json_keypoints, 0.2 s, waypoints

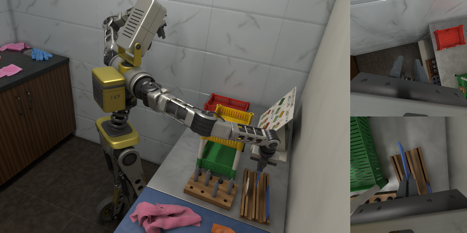R 408 -610 103, 21 16 -96, 61 -79 0, 3. L 406 332 440, 42 7 -91, 18 -98 0, 30. Base. Camera -493 -1188 936, 49 70 -52, 85 -53 9
{"right": {"points": [383.4, -629.0, 218.7, 401.4, -600.6, 102.9, 415.5, -618.7, 103.0]}, "left": {"points": [356.3, 323.0, 548.5, 410.5, 307.3, 439.8, 401.7, 356.1, 439.7]}, "base": [0.0, 0.0, 0.000]}

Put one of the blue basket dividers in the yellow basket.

{"right": {"points": [391.5, -608.2, 266.6, 413.4, -583.1, 150.8, 423.8, -600.1, 150.8]}, "left": {"points": [356.5, 323.1, 548.4, 410.7, 307.3, 439.7, 401.9, 356.2, 439.5]}}
